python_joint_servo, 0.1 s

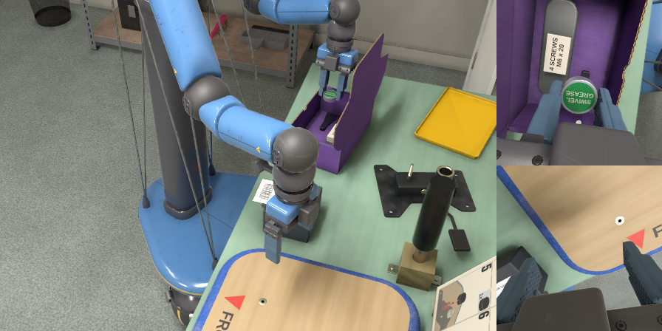R joints 19 29 84 0 -113 -19, 565 -386 192, 0 0 -100, 0 -100 0, 94. L joints -10 -16 128 11 -106 -67, 332 132 135, 6 -19 -98, -99 -17 -2, 38. Torso joints 704. Base. Camera 957 -997 1049, -46 57 -68, 78 63 0
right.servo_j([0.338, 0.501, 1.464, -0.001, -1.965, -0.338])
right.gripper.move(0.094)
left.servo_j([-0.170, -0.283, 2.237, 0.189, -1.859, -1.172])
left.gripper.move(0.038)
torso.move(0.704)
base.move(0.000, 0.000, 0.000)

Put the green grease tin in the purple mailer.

left.servo_j([-0.356, -0.216, 2.173, 0.195, -1.854, -0.981])
left.gripper.move(0.033)
